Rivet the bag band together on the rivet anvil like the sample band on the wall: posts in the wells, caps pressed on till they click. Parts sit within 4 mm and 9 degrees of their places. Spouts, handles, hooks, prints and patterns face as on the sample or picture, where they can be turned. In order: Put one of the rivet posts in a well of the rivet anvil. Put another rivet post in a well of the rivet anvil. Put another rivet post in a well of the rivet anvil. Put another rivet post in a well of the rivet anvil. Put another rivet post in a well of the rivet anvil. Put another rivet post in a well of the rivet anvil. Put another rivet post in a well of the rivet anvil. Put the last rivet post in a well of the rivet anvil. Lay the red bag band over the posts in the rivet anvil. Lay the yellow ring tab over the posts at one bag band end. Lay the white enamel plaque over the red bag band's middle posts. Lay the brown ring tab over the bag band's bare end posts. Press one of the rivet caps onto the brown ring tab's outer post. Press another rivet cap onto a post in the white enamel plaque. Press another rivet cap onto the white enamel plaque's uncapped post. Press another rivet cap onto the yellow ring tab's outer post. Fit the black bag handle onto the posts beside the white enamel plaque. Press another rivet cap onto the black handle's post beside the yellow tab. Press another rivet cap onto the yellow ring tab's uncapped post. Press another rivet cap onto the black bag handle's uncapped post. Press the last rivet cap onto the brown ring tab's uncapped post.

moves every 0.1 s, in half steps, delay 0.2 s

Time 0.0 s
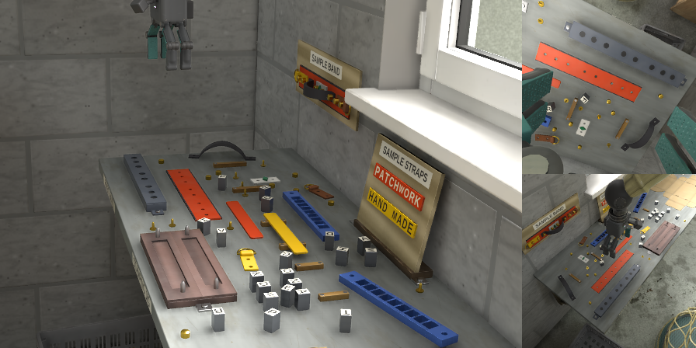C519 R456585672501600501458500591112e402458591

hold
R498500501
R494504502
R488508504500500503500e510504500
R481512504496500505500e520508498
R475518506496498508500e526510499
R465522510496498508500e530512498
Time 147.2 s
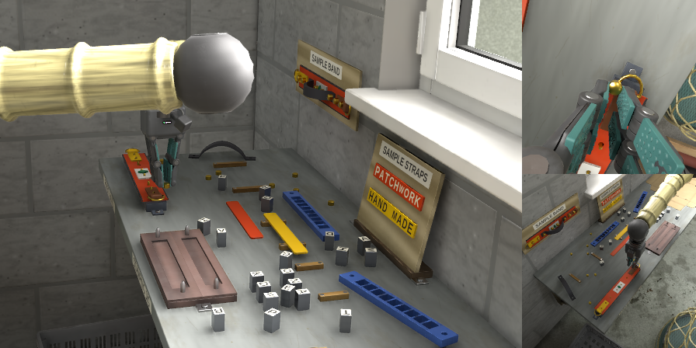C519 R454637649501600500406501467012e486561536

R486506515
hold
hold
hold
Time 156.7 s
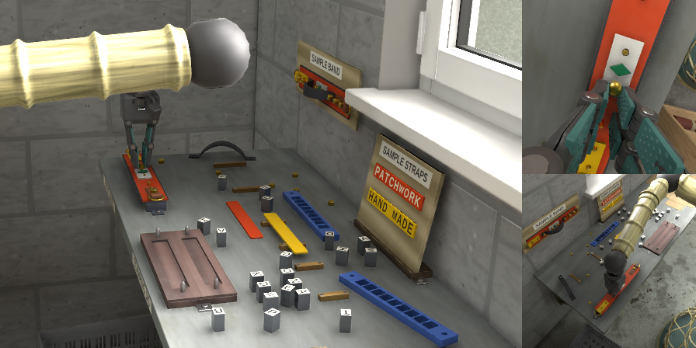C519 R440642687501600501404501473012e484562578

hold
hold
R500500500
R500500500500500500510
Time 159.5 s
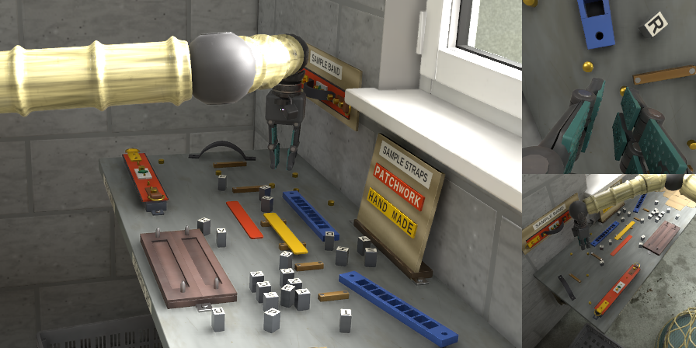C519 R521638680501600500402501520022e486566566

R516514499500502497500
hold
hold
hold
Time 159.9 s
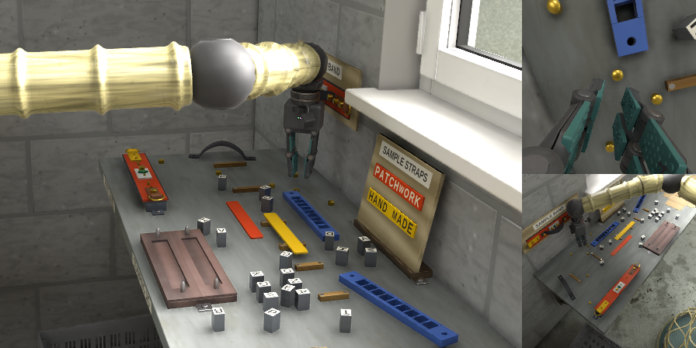C519 R529642679501600500403501524022e486568568

R498508497
R495516493
R494522492
R495522493499502498500
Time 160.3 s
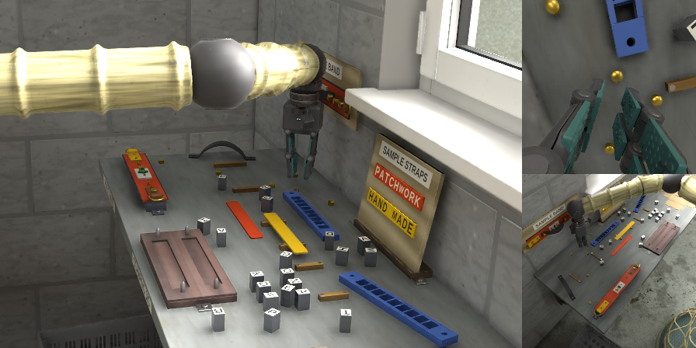C519 R528643679501600500403501524022e486568568

R498524497e500516497
R499524498
R500518500
R498506501
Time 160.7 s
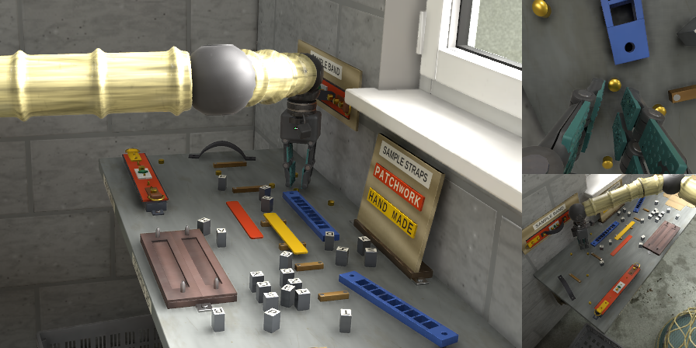C519 R528648678502600500403502525022e487570567

hold
R500500500
R502500499500500500478
R500500500
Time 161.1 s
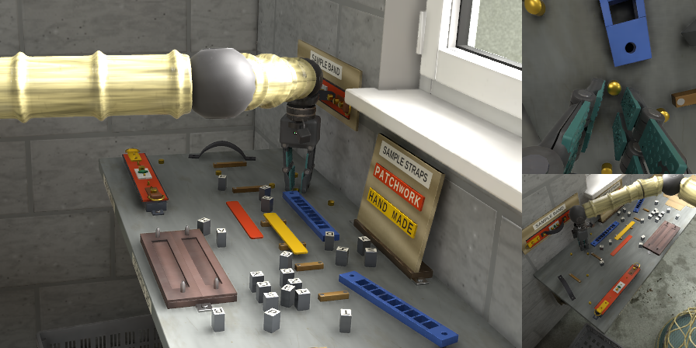C519 R528650678502600500403502525022e487572567

hold
hold
hold
hold
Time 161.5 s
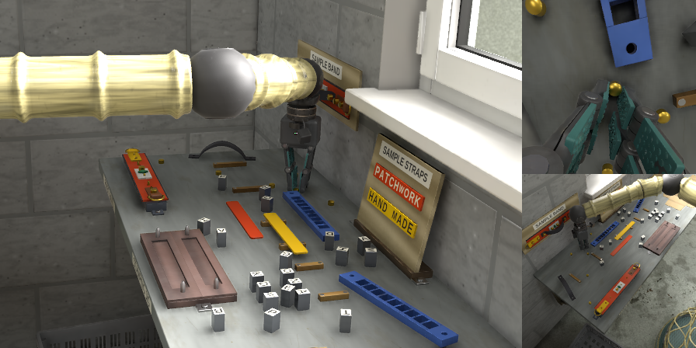C519 R528650678502600500403502525012e487572567

R497480500
R494462499500502500500
R489452498500514500500e501478494
R482456498498528501500e499482488
R469466497498536501500
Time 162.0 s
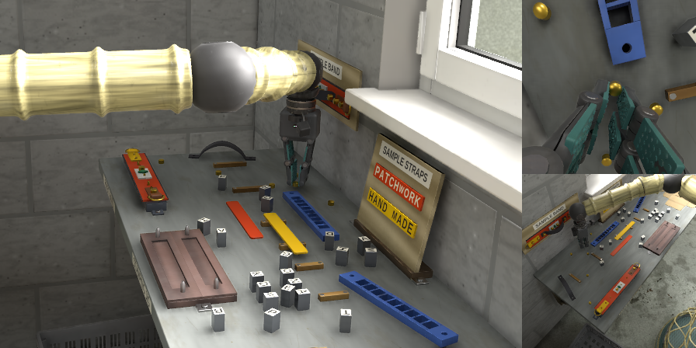C519 R527644677502600500404502527012e487569566

R458474495500536500500
R451484493500536500500
R448492492498538501500e500488483
R448498492498538501500e501498484
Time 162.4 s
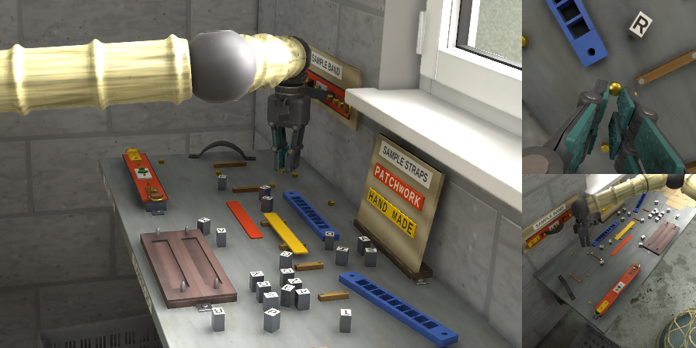C519 R520638677502600500414502550012e487564563

R449500494498538501500
R449498494500538500500
R447498493500538500500
R447500493500538503500e500494486
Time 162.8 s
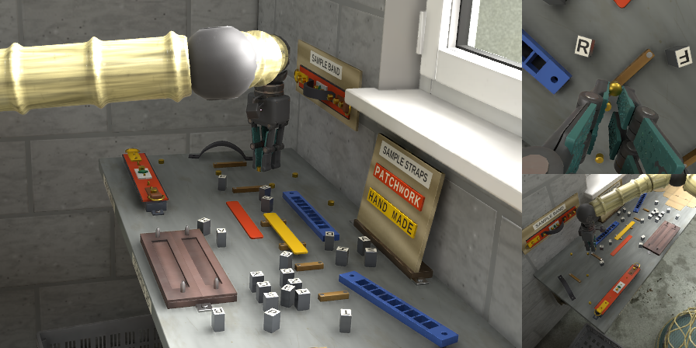C519 R509637675502600499432502573012e487562560

R449500494500538503500e500500490
R449500494498538501500e500496493
R447498493500538500500e500492493
R447498493500538500500e500494493
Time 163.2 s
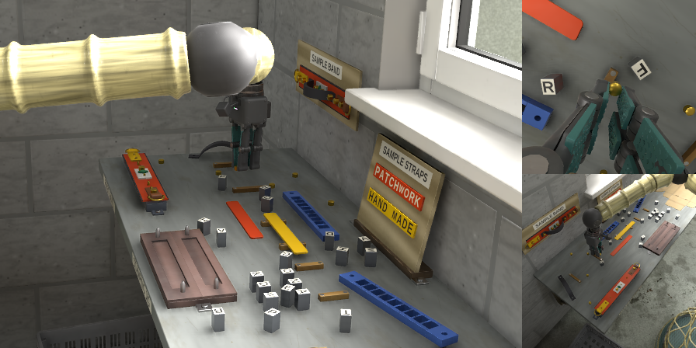C519 R497637674501600499455501589012e487560557

R448500492498536501500
R448502492498536501500
R448500495500538500500e499492498
R448498495500538500500e499494498
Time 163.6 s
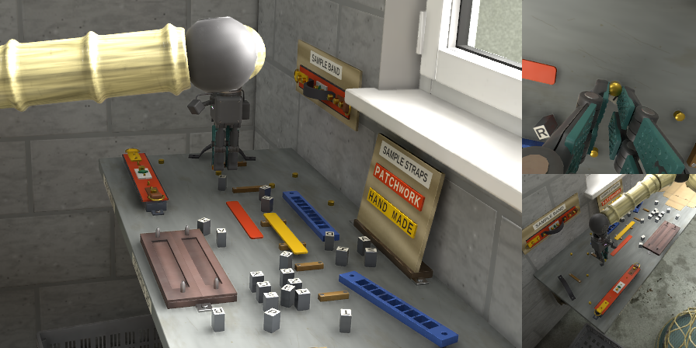C519 R484637672501600499485501599012e486558556

R448500492498538501500e499492498
R448500492498538501500e499490498
R447498493500538500500e500496500
R447498493500538500500
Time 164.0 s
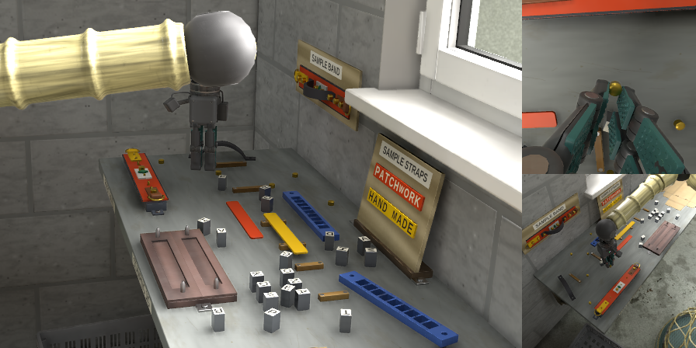C519 R474637671500600498511502599012e486556555

R449500494498536501500
R449500494498536501500e497490507
R448500492500538500500e498494504
R448502492500538500500e499496506
